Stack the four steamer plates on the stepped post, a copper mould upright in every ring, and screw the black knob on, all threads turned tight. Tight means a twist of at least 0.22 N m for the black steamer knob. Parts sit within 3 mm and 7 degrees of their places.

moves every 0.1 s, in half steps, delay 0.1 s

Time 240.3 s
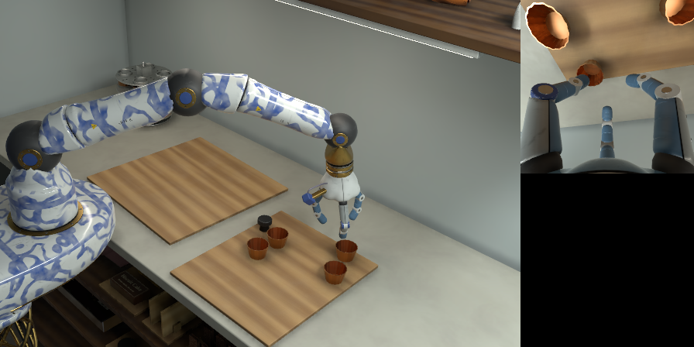C530 R553705550512599510492491599062t500462646i534520647m466520646e466626545

R508518489
hold
hold
hold
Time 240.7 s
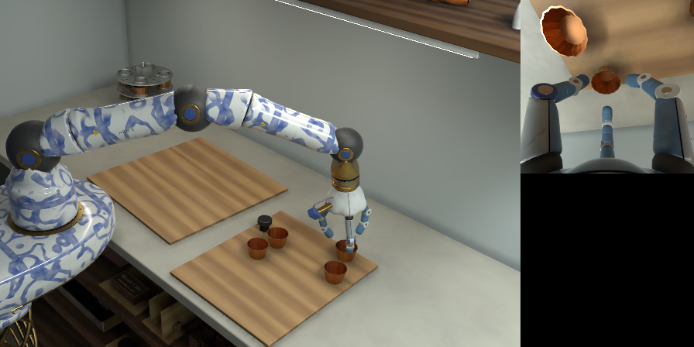C530 R555710546513599509493491599062t500462646i534520647m466520646e468632543

hold
hold
R500498500
hold
hold
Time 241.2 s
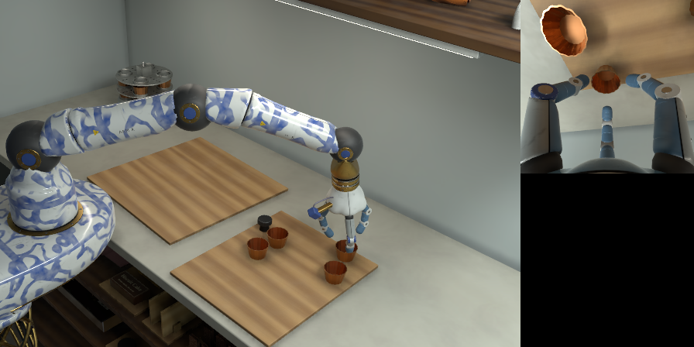C530 R555710546513599509493491599062t500462646i534520647m466520646e468631543

hold
R503518500
R503534500
R504540498
R501532498
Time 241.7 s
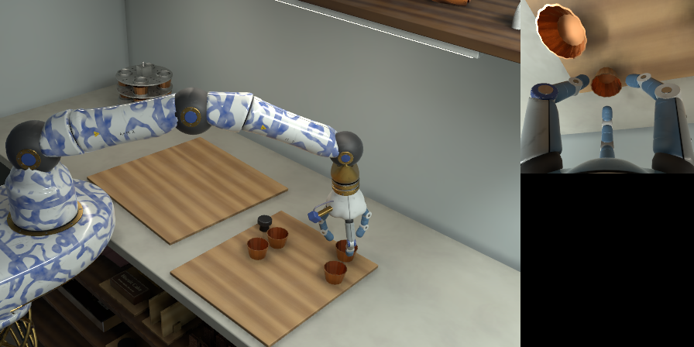C530 R556712546513599509494491599062t500462646i534520647m466520646e468634543

R501518498
hold
hold
hold
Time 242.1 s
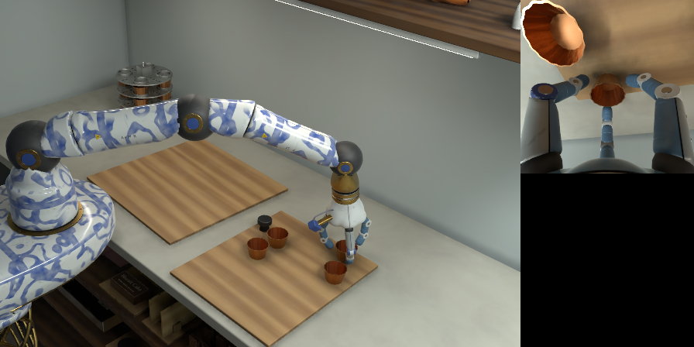C530 R556718545513599509494491599062t500462646i534520647m466520646e469637542

Rt500505500i495497500m504497500
Rt500511500i490495500m509495500
Rt500512500i490494500m510494500
Rt500510500i490494500m510494500
Rt500501500i499499500m501500500
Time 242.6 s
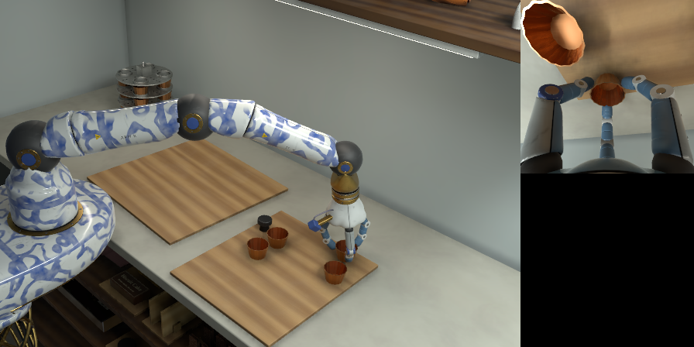C530 R556717545513599509494491599046t500471647i527516647m472516647e469637543

Rt500504498i493496497m506497497
Rt500509496i488493494m511494495
Rt500511495i485491493m514492494
R499488502i486492494
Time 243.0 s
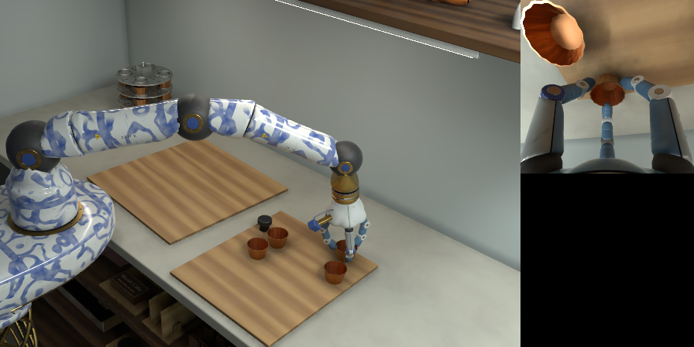C530 R556718545513599509494491599043t500472647i526515647m473515646e469637543

R499468502t500510496
R488456521498496499500
R468456551498488499500
R451460578500484500500
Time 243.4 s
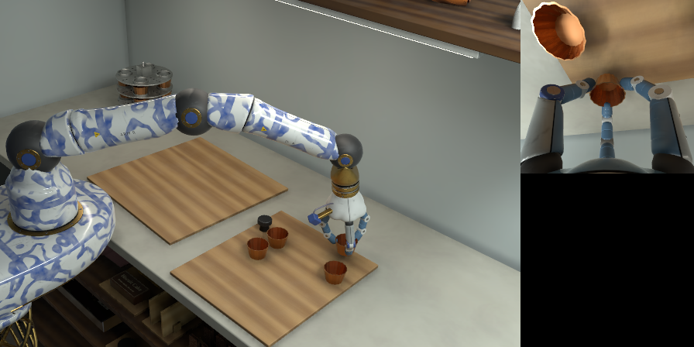C530 R555712547514599509493492599042t500472646i525515646m474515646e468632544

R444462588500482500500e462424549
R443462589500482500500e460432548
R443462589500480503500e461444543
R444462588500480503500
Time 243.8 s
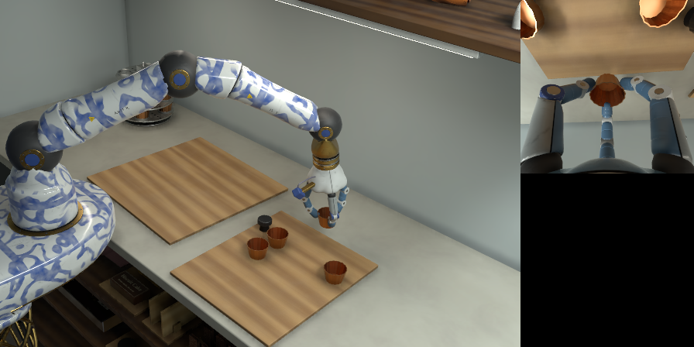C530 R545705564513599511480492598042t500472646i525515646m474515646e460615553

R444464588500482503500
R444462588500482500500
R446462589500482500500
R444462591499480502500
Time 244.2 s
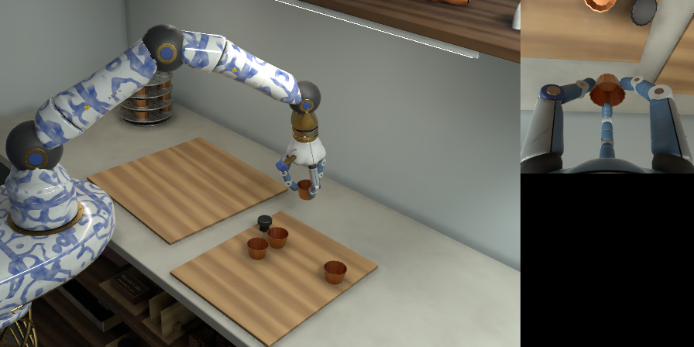C530 R533697583511599512467492594042t500472646i525515646m474515646e452605561

R444464588500480503500
R445464586502482501500
R446466585500484500500
R457472570499486502500
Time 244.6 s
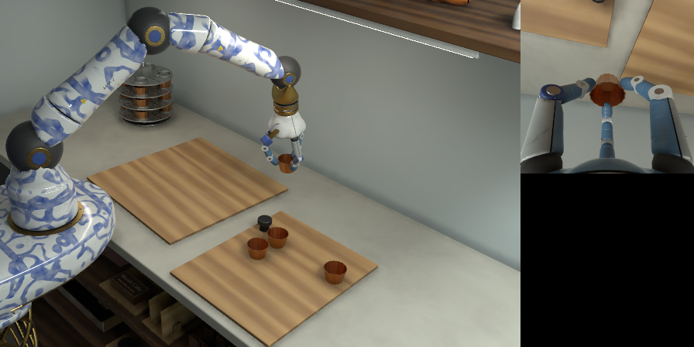C530 R521689601509599514455492589042t500472646i525515646m474515646e444599567

R468482551500490503500
R484488528502494501500
R493494513
R499498502500498500500
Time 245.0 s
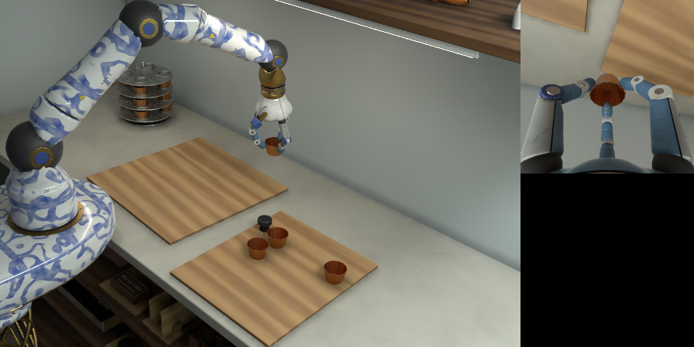C530 R514685613508599514448492585042t500472646i525515646m474515646e440597570

Ri487491495m513494496
hold
R500500500
hold
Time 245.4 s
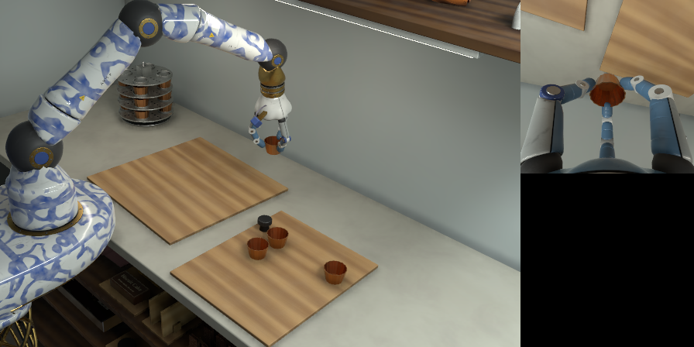C530 R514685613508599514447492585042t500472646i526515646m474515646e440597570

B500503500
B500509500
B500516500
B500522500
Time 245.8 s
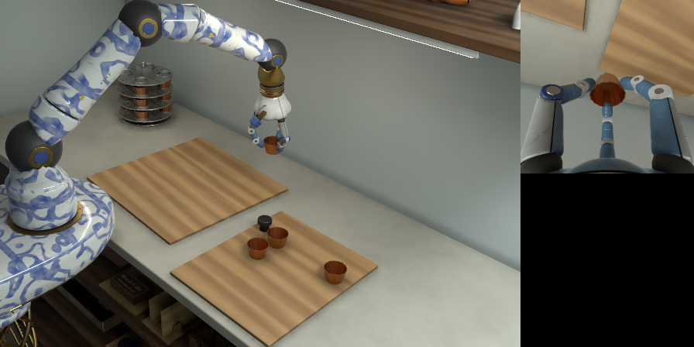C530 R513685614508599515447492585042t500472646i526515646m474515646e439597571

B500528500
B500534501
B500540501
B500544500
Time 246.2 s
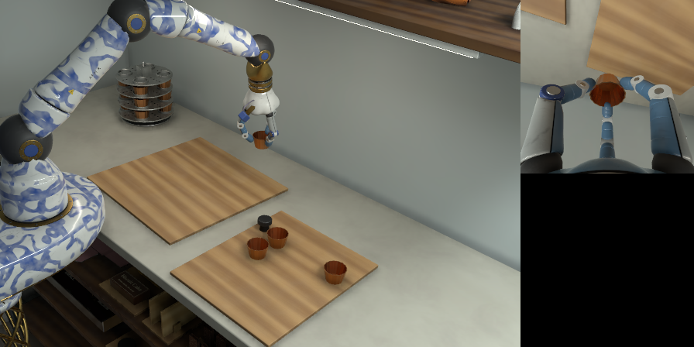C530 R505685622508599515447492585042t500472646i526515646m474515646e431597579

B501548500
Rt500510497m512493496 B501553501
B500556501
B500559500
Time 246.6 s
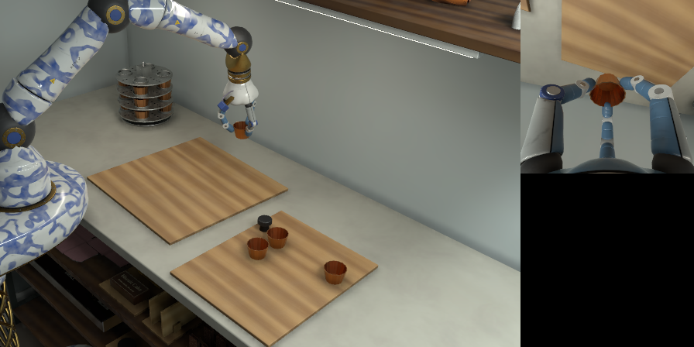C530 R491685637508599515447492585042t500472646i526515646m474515646e417597594

B500560500
B500560501
B500560501
B501558501
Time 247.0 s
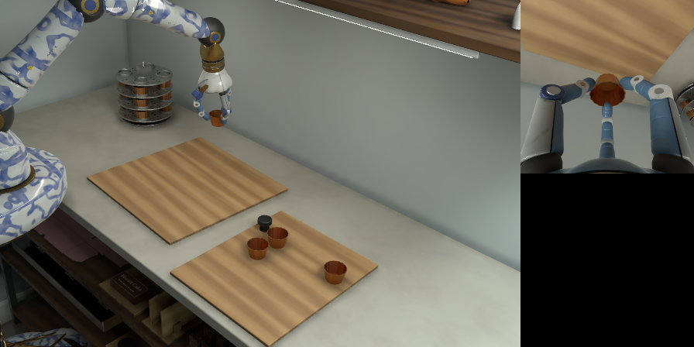C530 R473685655508599515447492584042t500472646i526514646m474515646e399597611

B501557500
B500556500
B500552501
B500548501
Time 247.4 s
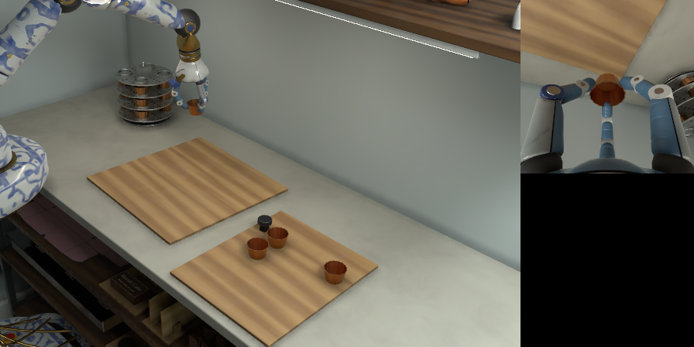C530 R456685672508599514447492584042t500472646i526514646m474515646e383597628

B500543501
B500539500
B500533500
B500527500
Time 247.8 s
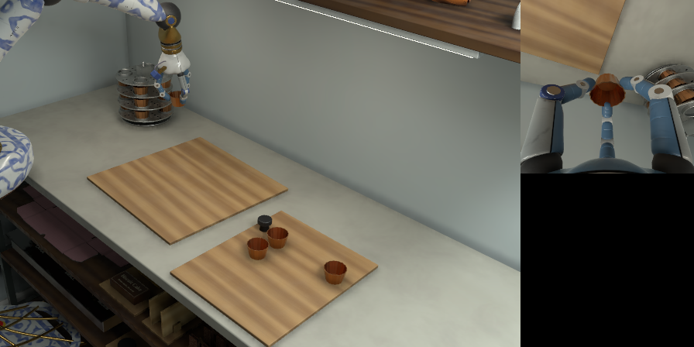C530 R443685685508599515447492584042t500472646i526514646m474515646e369597642

B500521500
B500514500
B500507500
Ri486492494m511492495
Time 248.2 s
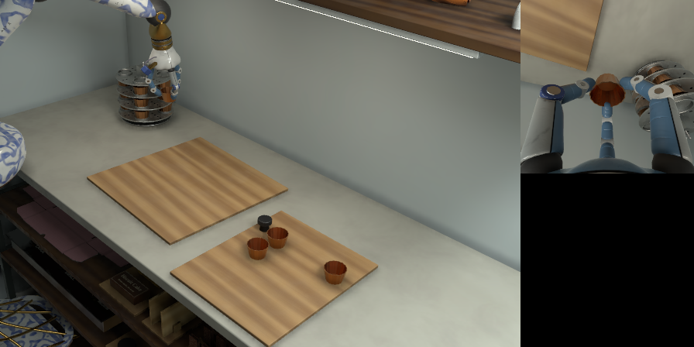C530 R436685692508599514447492584042t500472646i526514646m474515646e363597648

hold
hold
R500496500
R500476500
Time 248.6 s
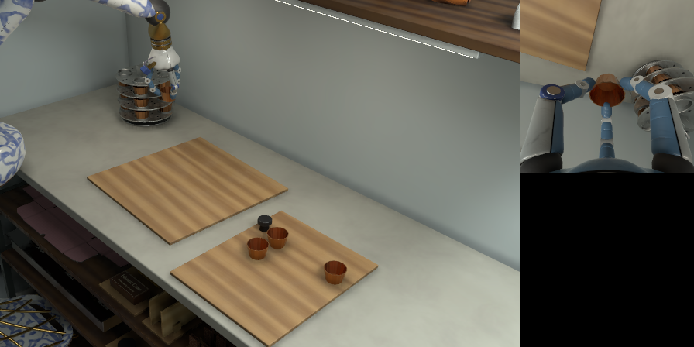C530 R436685692508599515447492584042t500472646i525515646m474514646e362597649

R498456506i487492495m512494496
R496446532500498500500
R494450565500496500500
R490468595500494500500
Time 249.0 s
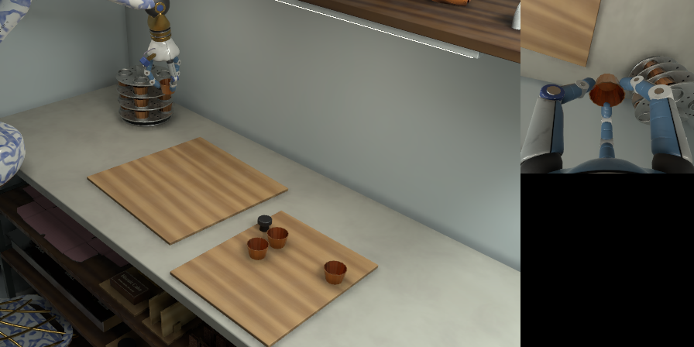C530 R436678694508599515446492584042t500472646i525515646m474514646e361596649

R486488607500492500500
R487498609500492500500
R484500610500492500500
R472500609502492501500
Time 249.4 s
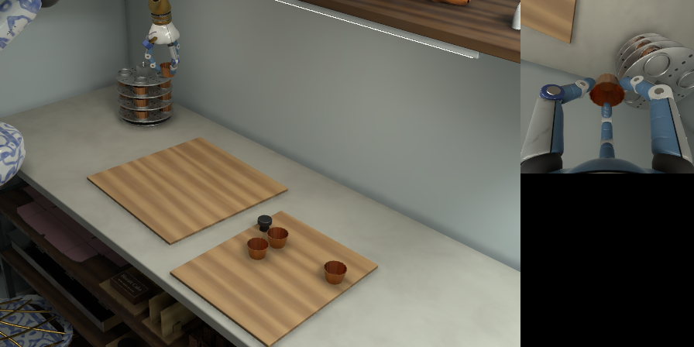C530 R433673715507599514442492581042t500472646i525515646m474514646e363605659

R455500601503492500500
R440500592501492498500
R428498584501492498500
R428502578500492500500
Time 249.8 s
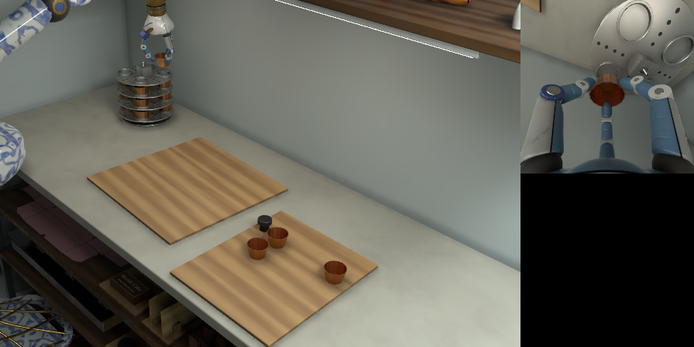C530 R425673736506599515438492578042t500472646i525515646m474514646e363617671

R434506570502494501500
R457522545502496501500
R479530522
R495520504
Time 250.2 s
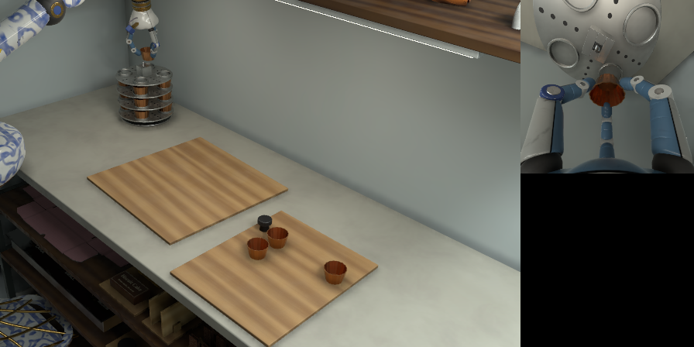C530 R412675750505599515434492575042t500472646i525515646m474514646e358622678

hold
R500500500
R500500500
R500502500t500511496i488491495m512495496
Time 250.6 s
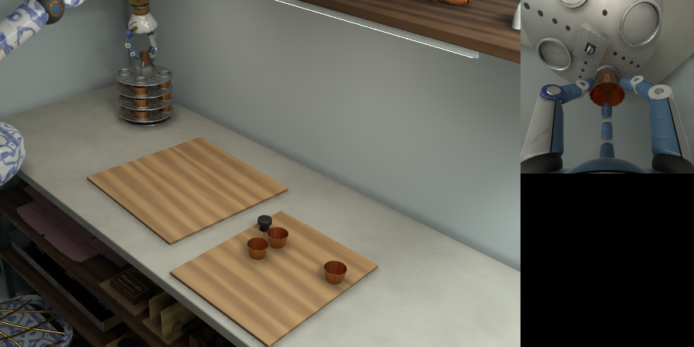C530 R411678751505599516434491575042t500472646i525515646m474514646e357621678

R501508498498500499500
R501516498
R500520500497500500500
R500518500497500500500
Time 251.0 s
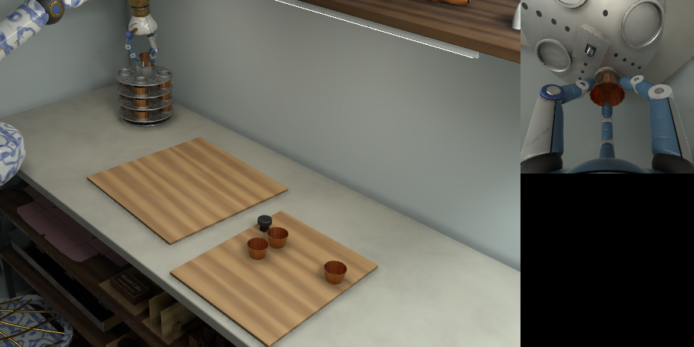C530 R411679751505599515434492575042t500472646i526514646m474515646e357621678

R500512500
hold
hold
hold
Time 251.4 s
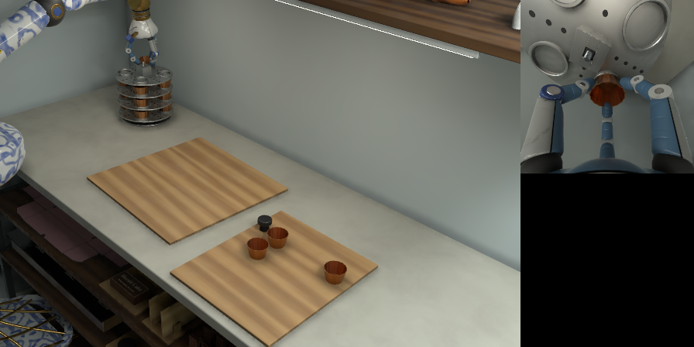C530 R411682751505599514434493575042t500472646i526514646m474515646e357623679

Rt500508497i490494496m509495497
Rt500503499i496498499m503498499
Rt500499500i501500500m499500500
Rt500499500i501500500m499501500
Rt500498500i501501500m499501500
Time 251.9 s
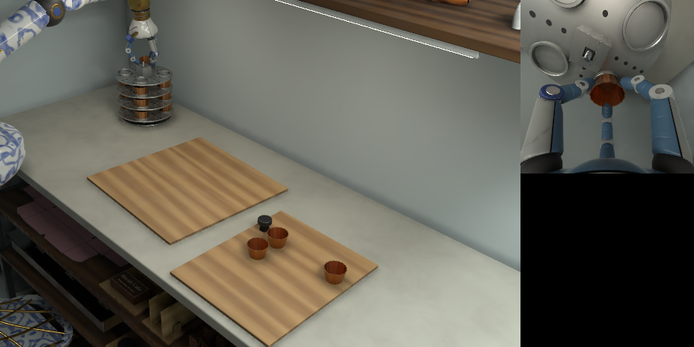C530 R411682751505599514434493575045t500471646i527515646m473515646e357623679

Rt500498500i502501500m498501500
Rt500494500i505503500m495503500
Rt500493500i505503500m494503500
Ri504503500m496502500
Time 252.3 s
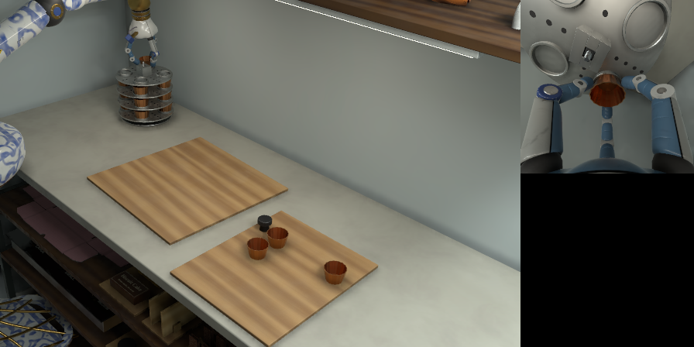C530 R411682751505599514434493575051t500467646i529516646m471517646e357623679

Rt500497500
R500496500
R501478496
R503458485500504500500
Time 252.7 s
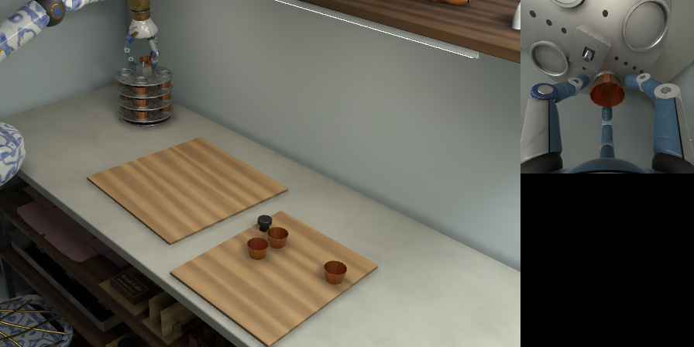C530 R411682751505599514434493575061t500462646i533519647m467519646e357623679

R509456450500514500500
R513468411502526501500
R522480389502532501500
R530492385500534503500e479424440
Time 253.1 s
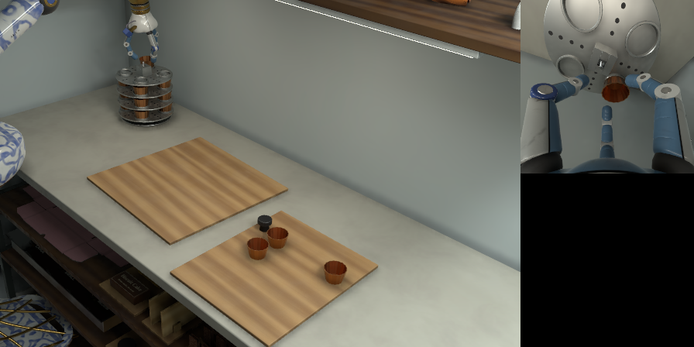C530 R413675741506599514442492581061t500462646i533519647m467519646e355610672

R539508392500534503500
R544518396500534503500
R549522397500532500500
R550526398500532500500
